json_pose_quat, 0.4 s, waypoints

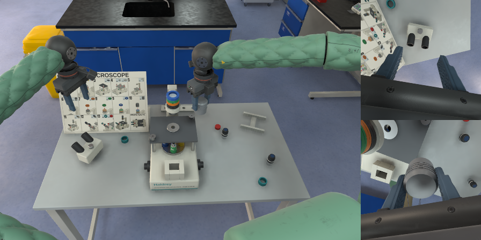R 697 77 312, 1 -1 -100, 58 -81 1, 49. L 690 525 343, 0 0 -100, -87 49 0, 61. Camera -24 206 950, 71 -5 -71, -6 -100 2
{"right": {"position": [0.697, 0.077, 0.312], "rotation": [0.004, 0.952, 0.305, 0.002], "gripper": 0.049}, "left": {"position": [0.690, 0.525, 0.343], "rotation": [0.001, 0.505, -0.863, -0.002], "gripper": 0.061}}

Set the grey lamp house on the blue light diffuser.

{"right": {"position": [0.715, 0.154, 0.417], "rotation": [0.003, 0.965, 0.262, 0.008], "gripper": 0.038}, "left": {"position": [0.690, 0.525, 0.342]}}
